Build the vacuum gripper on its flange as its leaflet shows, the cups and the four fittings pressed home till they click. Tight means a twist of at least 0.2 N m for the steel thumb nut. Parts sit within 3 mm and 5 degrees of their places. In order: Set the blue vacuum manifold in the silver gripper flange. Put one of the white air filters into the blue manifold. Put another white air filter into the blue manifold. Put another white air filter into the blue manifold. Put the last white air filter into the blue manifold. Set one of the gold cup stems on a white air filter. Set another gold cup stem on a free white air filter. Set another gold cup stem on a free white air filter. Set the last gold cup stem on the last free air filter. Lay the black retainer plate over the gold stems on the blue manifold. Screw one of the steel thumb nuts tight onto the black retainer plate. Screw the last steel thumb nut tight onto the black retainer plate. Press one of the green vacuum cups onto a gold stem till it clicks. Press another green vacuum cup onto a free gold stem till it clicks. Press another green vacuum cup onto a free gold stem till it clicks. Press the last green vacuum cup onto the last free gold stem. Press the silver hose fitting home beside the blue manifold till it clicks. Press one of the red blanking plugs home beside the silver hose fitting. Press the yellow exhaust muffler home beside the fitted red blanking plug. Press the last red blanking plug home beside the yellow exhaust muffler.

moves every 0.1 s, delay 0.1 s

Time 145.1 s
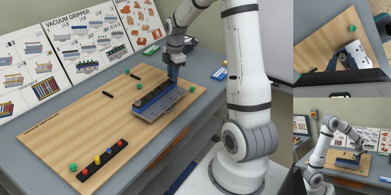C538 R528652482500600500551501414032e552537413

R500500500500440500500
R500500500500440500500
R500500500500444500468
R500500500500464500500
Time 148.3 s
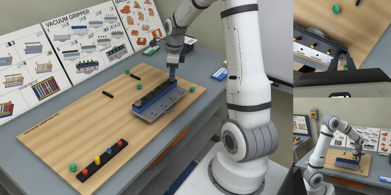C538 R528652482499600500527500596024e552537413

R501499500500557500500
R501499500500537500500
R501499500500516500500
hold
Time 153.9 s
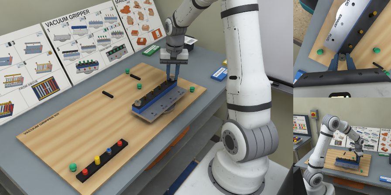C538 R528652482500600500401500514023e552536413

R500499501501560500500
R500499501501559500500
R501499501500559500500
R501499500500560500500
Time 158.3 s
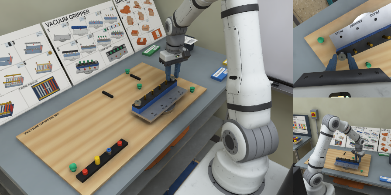C538 R528652482499600500418500443032e552536412

R503486499500484499506
R516486495
R530493491
R541505493500499501500
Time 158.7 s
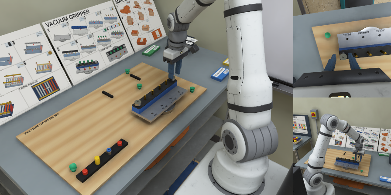C538 R532648481500600501434500425038e554535410

R542515499
R538523503500499500500
R530525503500499499500
R518521501500498499500
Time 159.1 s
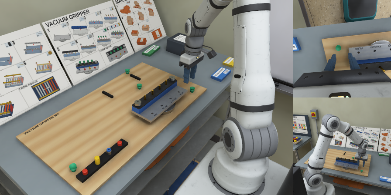C538 R548654480499600501435500424038e560534410

R508516500
R501508500
hold
hold
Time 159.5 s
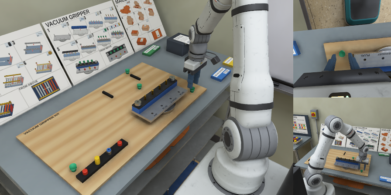C538 R551660480500600500436500423038e561536414

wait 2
R500506500
R500512500
R501516500
R500514500
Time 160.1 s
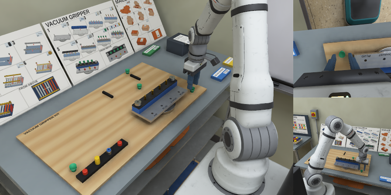C538 R551662480500600500436500423038e561537416

R500510500
R500506500
hold
hold
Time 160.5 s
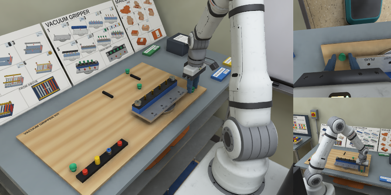C538 R551666481500600500436500423038e560539419

R500500500500500500462
hold
hold
hold
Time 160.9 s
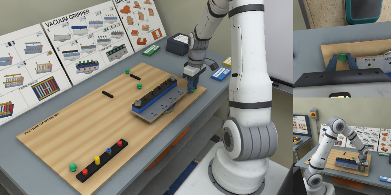C538 R551667481500600500436500423027e560539419

hold
hold
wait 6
R500492499
R499481499
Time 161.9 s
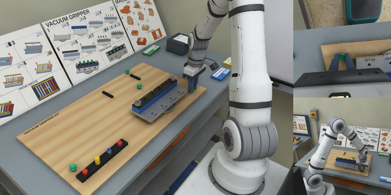C538 R551666481500600500436500423020e560539419

R496466499
R490457498
R480455496
R469461493
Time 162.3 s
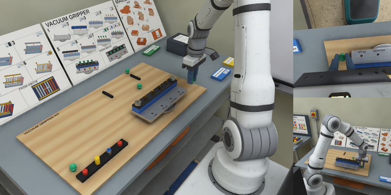C538 R549652480500600501436501423020e561535411

R458474491
R451486490
R451497489
R457502491
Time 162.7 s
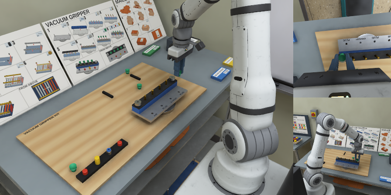C538 R532643476500600501436501423020e557532404

R472507493
R486509497
R496507499
hold
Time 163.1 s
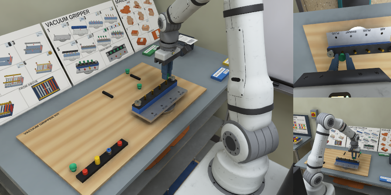C538 R521646474500600500436500423020e552533404

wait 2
R500500500
R500501500
R500502499
R501504499
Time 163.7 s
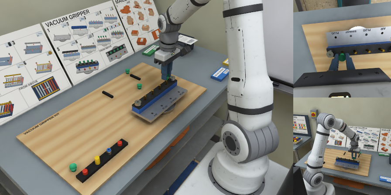C538 R521646474500600500436500423020e552533405

R501504499
R500505500
R500505500
R500504500
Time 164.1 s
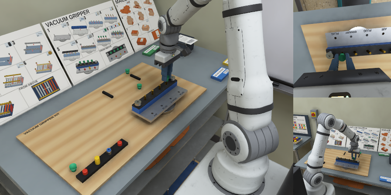C538 R522648474500600500436500423020e551533405

hold
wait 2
R500502500
R500504500
R500507500
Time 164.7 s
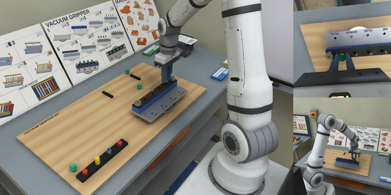C538 R521649474500600500436500423020e551534406

R500509500
R500506500500500500500
R500502500
R500500500
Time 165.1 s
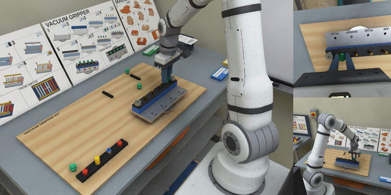C538 R521649474500600501436500423020e551534406

R500498500
R500497500
hold
hold
R500498500500500500510
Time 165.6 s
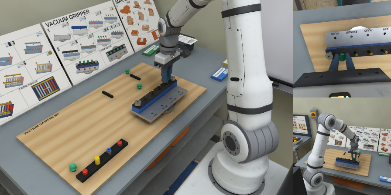C538 R521649474500600501436500423020e551534406

hold
hold
hold
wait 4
R500491500
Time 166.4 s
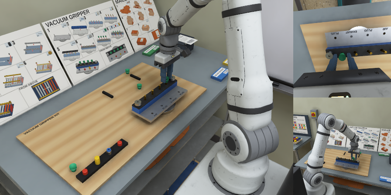C538 R521648474500600501436500423030e551534406

R498484502500500500508
R487485514
R474494526
R465505536
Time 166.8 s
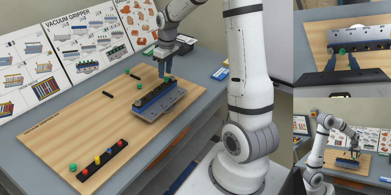C538 R518643477500600501436500423038e551533405

R463510538
R463512538
R463513539
R463514539
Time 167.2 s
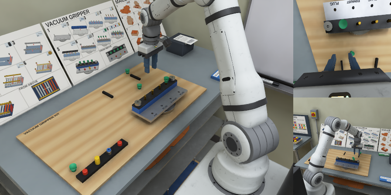C538 R504647492500600500436500423038e542542418

R463513538
R463513538
R463514538
R466515536
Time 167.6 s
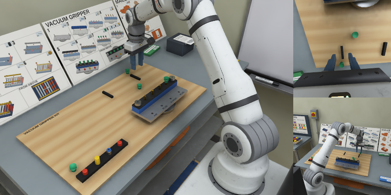C538 R489652508500600500436500423038e532556432

R471516531
R481514520
R490512510
R497506503
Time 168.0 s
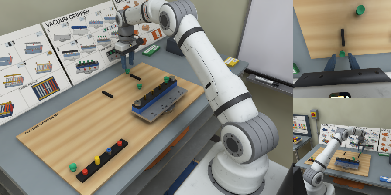C538 R479659518500600500436500423038e524572442

hold
hold
hold
hold
R500506499
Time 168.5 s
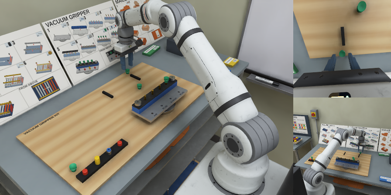C538 R478660519500600500436500423038e524574442

R501512499
R501516499
R500514500
R500509500
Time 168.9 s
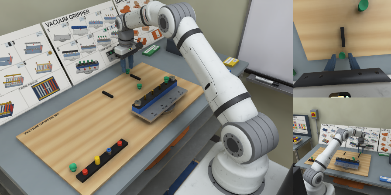C538 R478664519500600500436500423038e523575443

R500505500
R500502500
hold
R500500500500500500462
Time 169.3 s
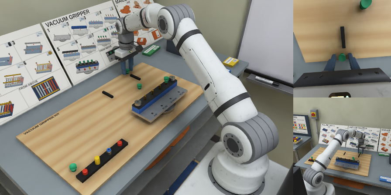C538 R478666519500600500436500423038e523576443

hold
hold
hold
hold
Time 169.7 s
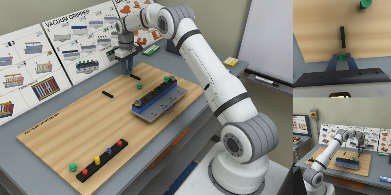C538 R478666519500600500436500423026e523576443

hold
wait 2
R500491499
R502480497
R508467488
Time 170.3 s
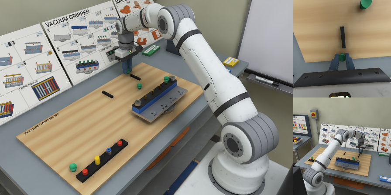C538 R478666519500600500436500423020e523575443

R515462477
R523468464
R528478456
R531486452
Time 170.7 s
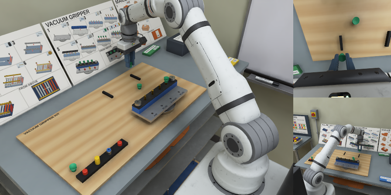C538 R484653510499600501436500423020e528561435

R531487451
R531488450
R531488451
R532488451
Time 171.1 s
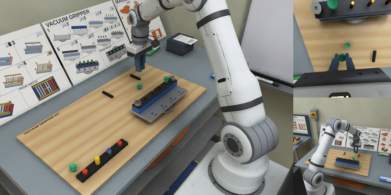C538 R496647491499600501436500423020e537545420

R532489452
R531494455
R529500462
R521505475
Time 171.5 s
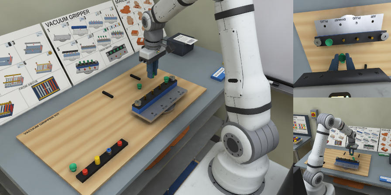C538 R508644472499600501436500423020e547534404

R512507488
R504506496
hold
hold
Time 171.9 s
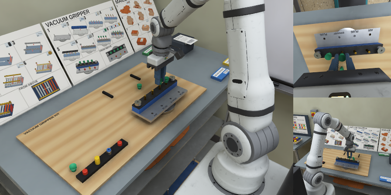C538 R514646465500600501436500423020e550532400

R500499500
hold
R500500500
R500502500
R500504500
R500505500
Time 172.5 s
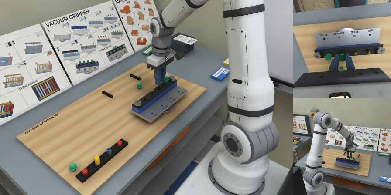C538 R514646465500600501436500423020e550532400

R500504500
R500504500
R500503500
R500502500
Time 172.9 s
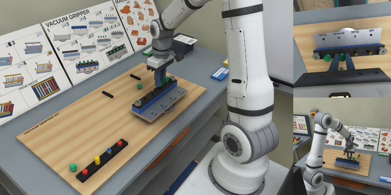C538 R514648465500600500436500423020e550532401

hold
hold
R500502500
R500504500
R500506500
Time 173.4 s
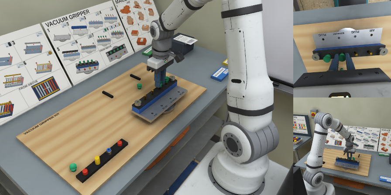C538 R514649465500600501436500423020e549532401

R501508500
R501505500
R500502500
R500499500
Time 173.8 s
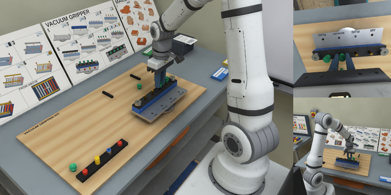C538 R514649465499600501436500423020e549532402

R500497500
hold
hold
R500497500500500500510
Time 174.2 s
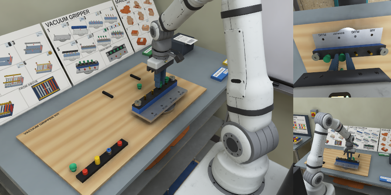C538 R514649465500600500436500423020e549532401

hold
hold
hold
hold
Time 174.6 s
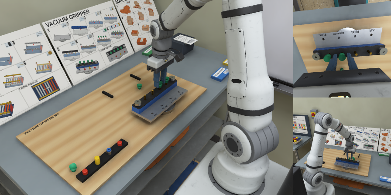C538 R514648465500600500436500423030e549532401

hold
R501493500
R499485501500500500508
R491483509
R482489518
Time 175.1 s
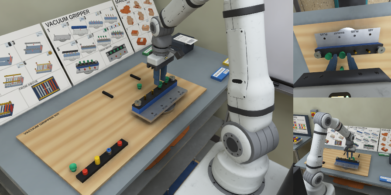C538 R514645465500600501436500423034e550532400

R475503526
R472516529
R471524529
R472527529
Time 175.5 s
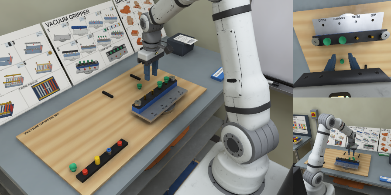C538 R504647475500600500436500423038e545536407

R475526526
R479525521
R486520514
R493514506
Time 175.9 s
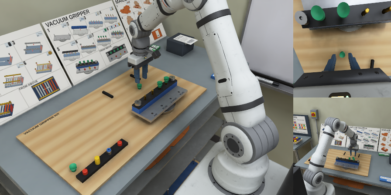C538 R494657485500600500436500423038e536545420

R498507502
hold
hold
hold
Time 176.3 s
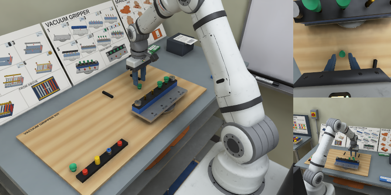C538 R493660486500600500436500423038e534548422

R501505499
R500511499
R500515500
R500513500
R501510500
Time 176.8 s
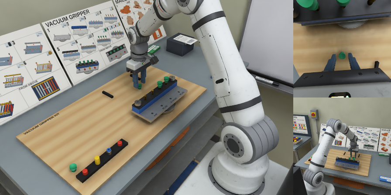C538 R493664486500600500436500423038e533549423

R500505500
R500502500
hold
R500500500501500500462
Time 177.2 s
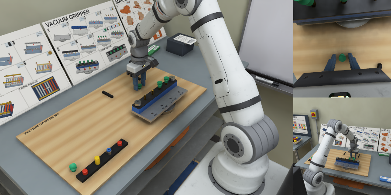C538 R493666486500600500436500423038e532550425

hold
R500499500500500500500
hold
hold
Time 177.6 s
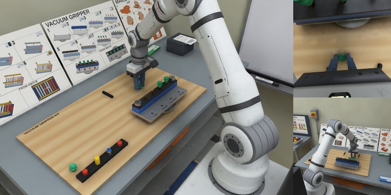C538 R493666486500600501436501423021e532550424

hold
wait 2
R500492498
R501484494
R504474483
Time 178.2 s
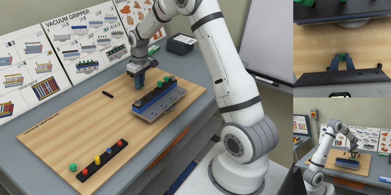C538 R493666486500600501436500423020e532550424

R507469472
R508465465
R509466463
R511470462
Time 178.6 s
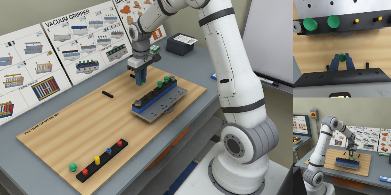C538 R496654477500600501436501423020e537541413

R515475461
R522485464
R525495470
R520504480
